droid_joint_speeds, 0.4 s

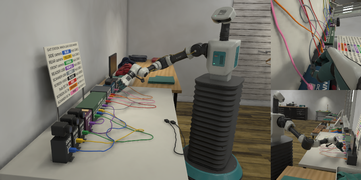R joints -1 65 93 44 -34 -30, 504 -608 853, 33 -58 -74, 87 50 0, 4, tips 17 33 124, 16 59 126, 7 45 62, -10 43 55, -22 42 51. Torso joints 283. Base. Camera 1701 404 1325, -78 -56 -28, -59 81 2

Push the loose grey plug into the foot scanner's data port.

[0.07, -0.04, -0.05, 0.06, -0.03, -0.09, 1.00, -0.003, -0.001, 0.001, -0.001, 0.001, 0.001, 0.000, 0.000, 0.000, 0.000, 0.000, 0.000, 0.000, 0.000, 0.000, 0.000, 0.000, 0.000, 0.000]
